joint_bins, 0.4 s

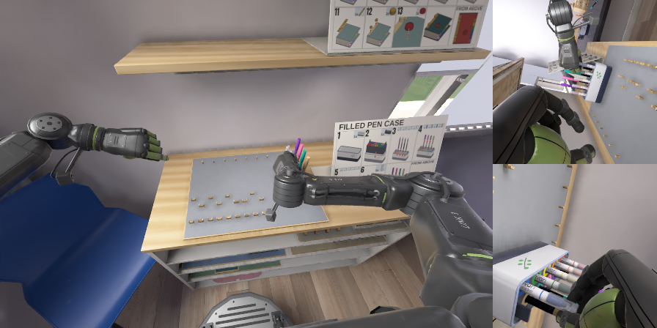R joints 64 43 -84 128 6 -106 22, 472 -230 147, 35 -78 -52, 89 45 -9, 0, tips 20 31 125, 20 49 116, 5 37 109, -9 34 64, -20 35 59. L joints 70 60 -64 90 133 -63 -104, 515 196 224, 46 -43 -78, 38 89 -26, 5, tips 22 -31 124, 21 -64 125, 5 -37 69, -9 -34 64, -20 -36 59. Torso joints 396. Base. Camera 102 -9 586, 69 -9 -72, -13 -99 0

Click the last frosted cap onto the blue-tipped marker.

128 128 128 128 128 128 128 12 127 114 130 127 139 133 128 127 126 128 128 128 128 128 128 128 128 128 128 128 128 128 12 128 128 128 128 128 128 128 128 128 128 128 128 128 128 128 128 128 128 128
